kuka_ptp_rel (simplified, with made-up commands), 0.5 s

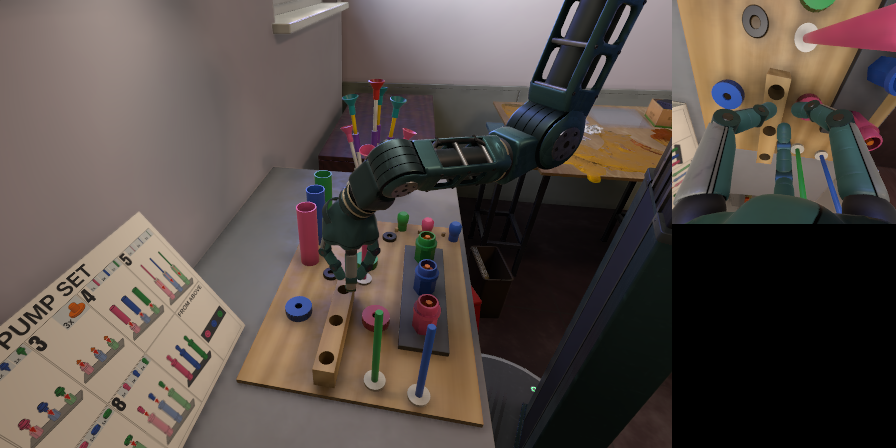R joints -54 3 93 -32 -72 -125, 340 259 98, 0 0 -100, -100 -3 0, 21, tips 0 -19 153, 17 10 153, -16 9 153. Torso joints 840. Base. Camera 99 685 549, 44 -70 -56, -85 -52 -2

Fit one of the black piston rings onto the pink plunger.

PTP_REL {A1 -0.37, A2 -5.20, A3 5.95, A4 9.61, A5 8.28, A6 -18.92}
GRIP(21.7)
